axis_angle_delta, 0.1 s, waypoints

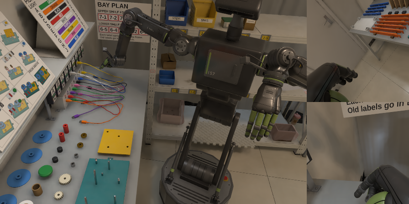R -38 -802 72, 17 -69 -70, -95 -31 7, 11, tips 15 28 125, 15 66 125, 6 43 74, -10 40 66, -21 39 59. L 459 177 373, 0 0 -100, -100 0 0, 96, tips 15 12 123, 21 -106 124, 4 -106 125, -13 -107 122, -28 -104 102. Base. Camera 1153 124 889, -73 -32 -60, -44 90 6

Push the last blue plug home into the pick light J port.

right position: 2.4 0.4 -2.4; rotation: 0.62 0.66 -0.42 1.2; gripper: 1.0; thumb: -0.1 0.1 -0.1; index: -0.1 0.0 0.0; middle: 0.0 0.0 0.0; little: 0.0 0.0 -0.1
left position: 0.0 0.0 0.0; rotation: -0.92 -0.15 0.36 0.1
base: 0.0 0.0 0.1
